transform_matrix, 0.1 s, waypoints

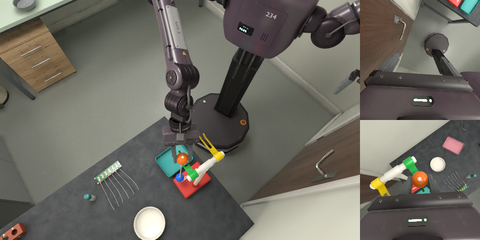R 679 15 470, 45 36 -82, 62 -78 0, 40. L 286 386 638, 0 0 -100, 0 -100 0, 110. Camera 852 93 1202, -36 -20 -91, -53 85 2
right matrix: 0.642 0.623 0.448 0.679 0.508 -0.782 0.360 0.015 0.574 -0.004 -0.819 0.470; gripper: 0.040
left matrix: 1.000 -0.001 -0.003 0.286 -0.001 -1.000 -0.004 0.386 -0.003 0.004 -1.000 0.638; gripper: 0.110

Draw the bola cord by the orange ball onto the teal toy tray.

right matrix: 0.643 0.623 0.445 0.679 0.513 -0.782 0.354 0.012 0.569 0.001 -0.822 0.477; gripper: 0.030
left matrix: 1.000 0.004 -0.003 0.286 0.004 -1.000 -0.004 0.386 -0.003 0.004 -1.000 0.638
